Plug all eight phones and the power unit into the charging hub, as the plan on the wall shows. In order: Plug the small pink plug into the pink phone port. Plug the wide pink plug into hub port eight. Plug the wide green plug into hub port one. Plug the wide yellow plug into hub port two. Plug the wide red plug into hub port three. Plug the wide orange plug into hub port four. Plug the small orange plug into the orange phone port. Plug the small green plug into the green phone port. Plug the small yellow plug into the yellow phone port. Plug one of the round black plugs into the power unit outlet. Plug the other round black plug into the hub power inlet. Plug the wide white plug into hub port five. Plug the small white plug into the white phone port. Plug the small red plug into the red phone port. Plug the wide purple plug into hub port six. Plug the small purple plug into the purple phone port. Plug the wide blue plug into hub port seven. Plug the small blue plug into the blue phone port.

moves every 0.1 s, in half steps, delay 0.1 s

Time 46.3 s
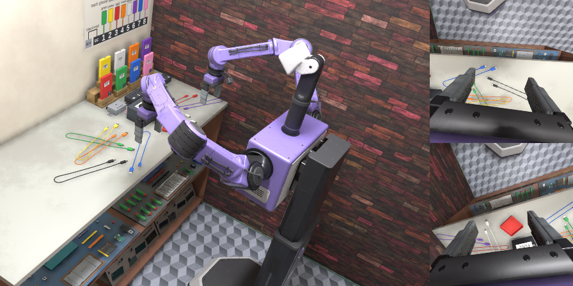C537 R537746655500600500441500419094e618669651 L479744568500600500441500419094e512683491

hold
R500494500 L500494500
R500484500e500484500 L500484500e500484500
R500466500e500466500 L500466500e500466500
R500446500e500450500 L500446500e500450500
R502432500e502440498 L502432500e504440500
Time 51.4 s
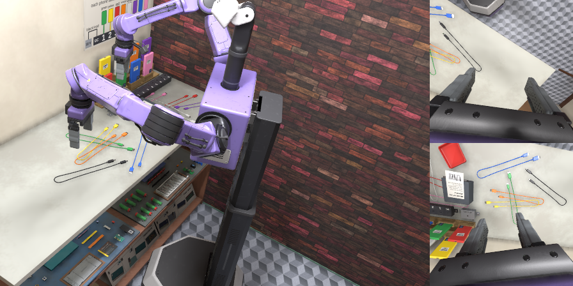C537 R442724639500600501484501401043e516644669 L429724523500600500485500401094e494661471

R539584653504508496500e532536579 L505622387e531594427
R541588653504508496500e533540577 L507624385e534596435
R541588655504508498500 L507622387e537594442
R543588653504508498500 L508610399
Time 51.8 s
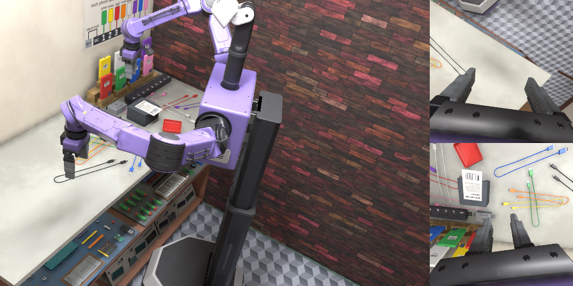C537 R448736662503600502479502402035e521649681 L429743506500600500485500401094e498675459

R543590653504510498500 L506592415
R543592653502510500500e532554563 L505562443
R543592653502510500500e532560563
R543594653500508502500e534566563
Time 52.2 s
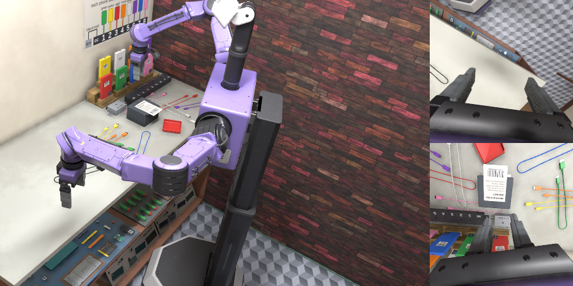C537 R454750686504600503474503403035e526656692 L430758492500600500484500401094e503687453

R545594652502508502500e532570557
R547596652500508504500
R546598650500508504500
R546600646500508504500e524582544
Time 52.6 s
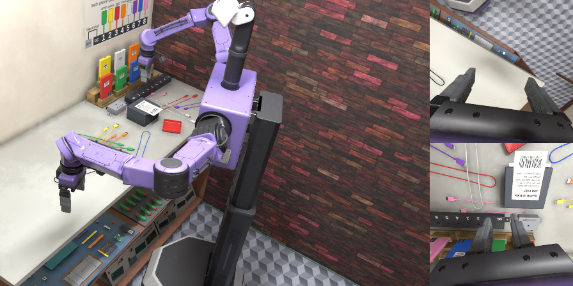C537 R460764709503600502470503405035e531667702 L430760490500600500484500401094e504688453

R548602646500508504500e518588540
R546608642501510506500e511592535
R545610632501510506500
R538600605
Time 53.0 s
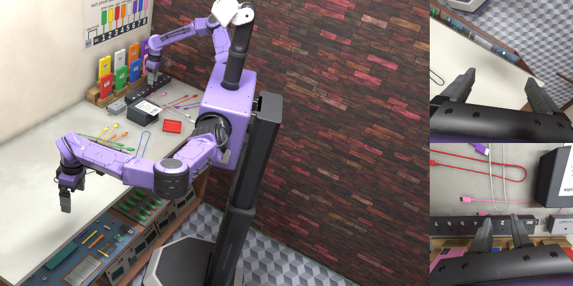C537 R467780731501600501466501406035e534680708 L430759490500600500485500401094e504688453

R527580574
R514550543
R504526520
hold
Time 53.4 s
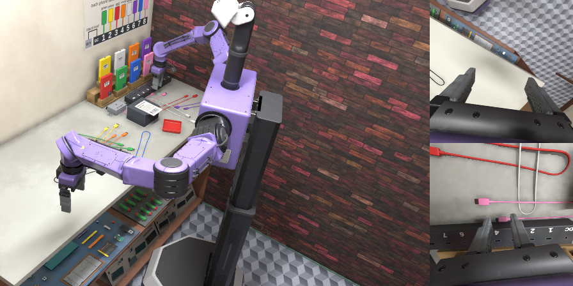C537 R472794745499600500463500407035e532690710 L430759491500600500484500401094e504688453

R500502502500500502500
hold
hold
R496506500
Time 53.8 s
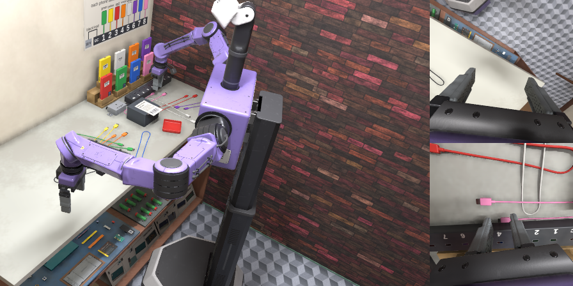C537 R472795746499600501463500407035e532691710 L430760490500600500484500401094e503688453

R492514499500498500500
R492530499
R494544499
R498550498
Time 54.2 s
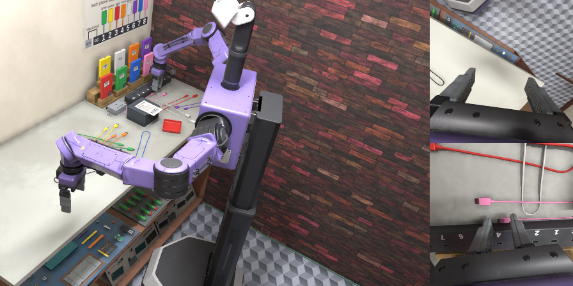C537 R472797746499600501464500407035e530692710 L430759490500600500485500401094e503688453

R500548500
R500536500
R500526500
hold
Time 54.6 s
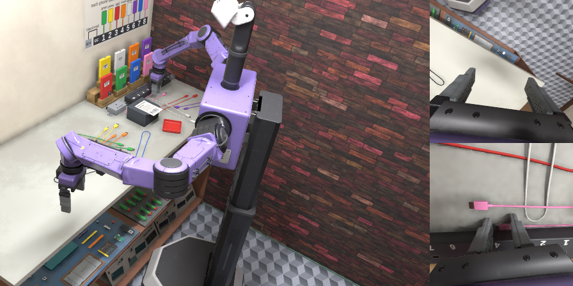C537 R471804746499600501464500407035e526696709 L430759490500600500484500401094e503688453

R500506500500498500490
hold
hold
hold
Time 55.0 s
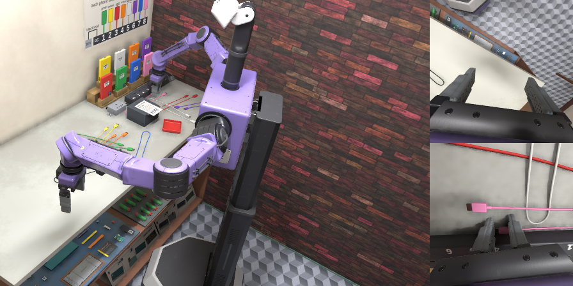C537 R471806746499600501465500406028e525697709 L430760490500600500485500401094e503688453

hold
R506500497500500500496
R513498493
R521498488
R527500483
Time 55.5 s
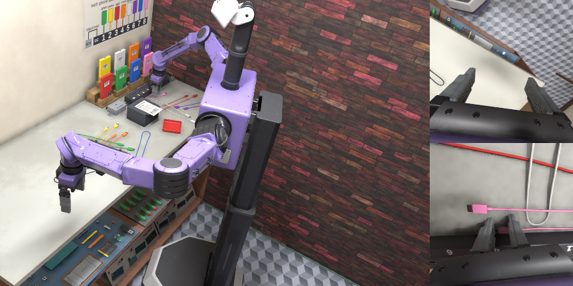C537 R472806745499600501465500406028e526697709 L430760490500600500485500401094e503688453

R526500481e537490509
R524500482e535494509
Re521498506
R509500493500500500510
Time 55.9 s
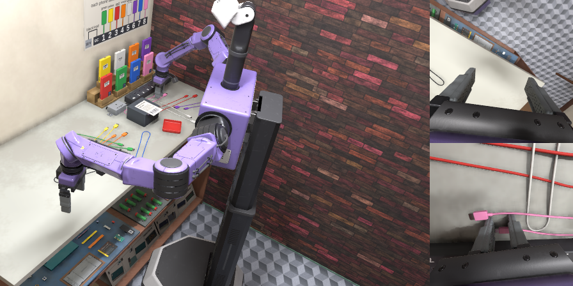C537 R476806742498600501465500406028e531695710 L430760490500600500485500401094e503688453

R504500498500500500506
R502496500
R500478500
R500458500500504500500
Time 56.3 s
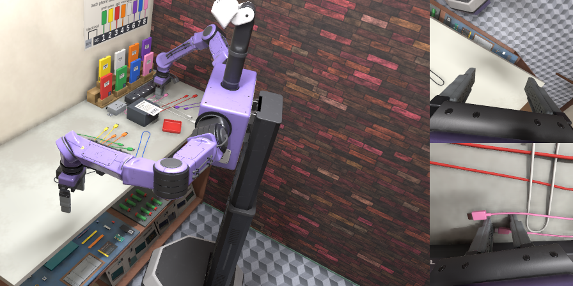C537 R477806742498600501465500406034e532695711 L430760490500600500485500401094e503688453

R498458500500516502500
R496470498502532502500
R496484498504552502500
R492490499506568501487
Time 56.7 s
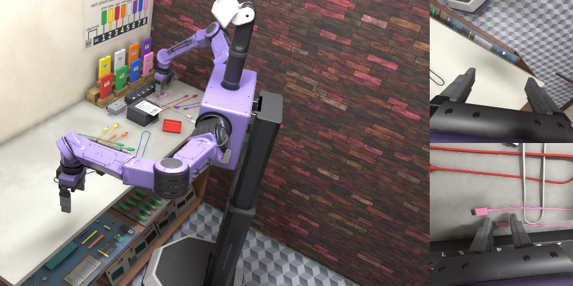C537 R477800742498600502456500410034e535692711 L430759490500600500485500401094e503688453

R490490499506578501500e471470487
R490490499508582503500e466466483
R492490499508582503500e462468481
R492490497508584503500e456468478
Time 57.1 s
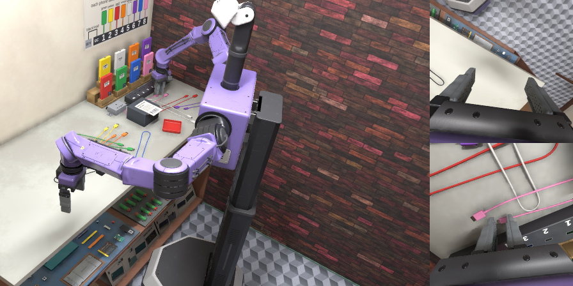C537 R475799742498600506424503435021e530687709 L430760490500600500485500401094e503688453

R492490499508584503500
R492492499508584503500
R494492499508584503500
R494492499508584503500
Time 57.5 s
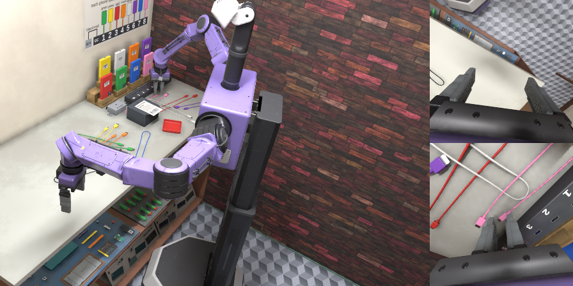C537 R474797742500599511403503476021e523682705 L430760490500600500485500401094e503688453

R492490497508584503500
R492490497506582503500e455486470
R494492497506572503500e464490475
R494492499506560503500e472494481
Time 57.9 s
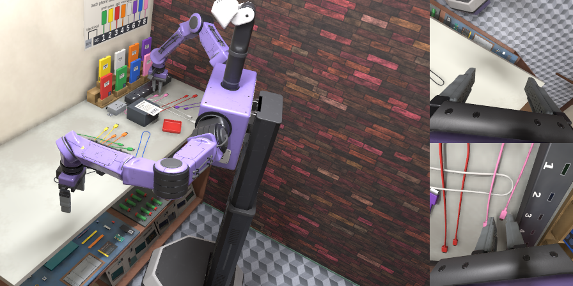C537 R473796741504599514402501521021e515679700 L430760490500600500485500401094e503688453

R498496498504540502500
hold
hold
hold
